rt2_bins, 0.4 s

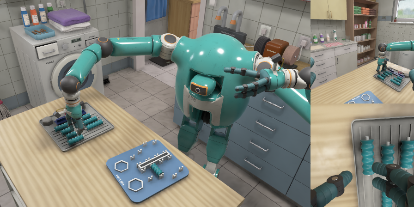R 556 -419 87, -3 -6 -100, -36 -93 7, 27, tips 0 -23 146, 12 21 146, -12 21 146. L 444 176 453, 46 -88 -7, -89 -46 -3, 126, tips 0 75 145, 12 -74 147, -12 -74 147. Base. Camera 1205 297 855, -73 -38 -56, -47 88 3

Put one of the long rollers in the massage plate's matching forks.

0 128 120 109 128 129 129 201 128 128 128 128 128 128 128 128 128 128 128 128 128 128 128 0 128 128 128 128 128 128 128 128 128 128 128 128
